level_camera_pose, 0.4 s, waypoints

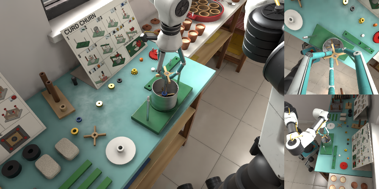R 87 568 575, 1 100 3, 58 -3 81, 15, tips 0 -4 199, 17 9 199, -16 9 199. Base. Camera 1556, 0 76 65, 100 0 0
R522642394501600503558497581015t500500500i500500500m500500500 B500500500

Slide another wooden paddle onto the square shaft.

R522659394500600502559498581000t500502499i489498497m511498497
